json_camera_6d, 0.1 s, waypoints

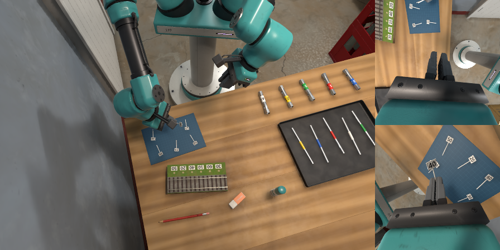R -61 -14 846, 57 29 77, -34 93 -9, 1. L 120 -135 737, -47 41 78, -11 -91 41, 8. Camera 860, -4 -37 -93
{"right": {"position": [-0.061, -0.014, 0.846], "rotation": [0.747, 0.210, -0.630, -0.342, 0.935, -0.094], "gripper": 0.001}, "left": {"position": [0.120, -0.135, 0.737], "rotation": [-0.876, -0.110, -0.470, -0.105, -0.906, 0.409], "gripper": 0.008}}

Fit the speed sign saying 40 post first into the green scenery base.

{"right": {"position": [-0.056, -0.011, 0.839], "rotation": [0.662, 0.000, -0.749, -0.189, 0.968, -0.167], "gripper": 0.000}, "left": {"position": [0.081, -0.089, 0.742], "rotation": [-0.850, -0.171, -0.498, -0.045, -0.919, 0.392], "gripper": 0.000}}
